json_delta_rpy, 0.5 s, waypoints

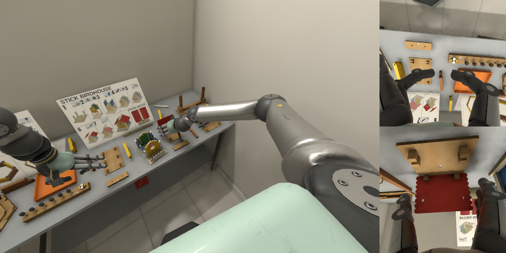R 692 -143 60, 68 13 -72, -18 98 0, 126, tips 0 -76 146, 23 74 147, 0 74 147, -23 74 147. L 493 291 163, 0 0 -100, -18 98 0, 28, tips 0 24 129, 23 -103 129, 0 -22 130, -23 -101 131. Base. Camera 128 -31 682, 62 -27 -74, -39 -92 0

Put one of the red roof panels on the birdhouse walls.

{"right": {"position": {"x": 8.8, "y": 2.1, "z": -9.4}, "rotation": {"roll": -0.1, "pitch": -0.3, "yaw": 0.0}, "thumb": {"thumb_x": 0.0, "thumb_y": 0.1, "thumb_z": 0.1}, "index": {"index_x": 0.0, "index_y": -0.5, "index_z": 0.2}, "middle": {"middle_x": 0.0, "middle_y": -0.3, "middle_z": 0.1}, "ring": {"ring_x": 0.0, "ring_y": -0.9, "ring_z": 0.1}}, "left": {"position": {"x": 0.1, "y": 0.3, "z": 0.0}, "rotation": {"roll": -0.1, "pitch": 0.1, "yaw": 0.3}, "thumb": {"thumb_x": 0.0, "thumb_y": 0.5, "thumb_z": 0.0}, "index": {"index_x": 0.0, "index_y": 0.2, "index_z": -0.1}, "middle": {"middle_x": 0.0, "middle_y": 0.4, "middle_z": 0.0}, "ring": {"ring_x": 0.0, "ring_y": -2.4, "ring_z": -2.4}}, "base": {"forward": 0.0, "left": -0.3, "turn_left": -0.1}}
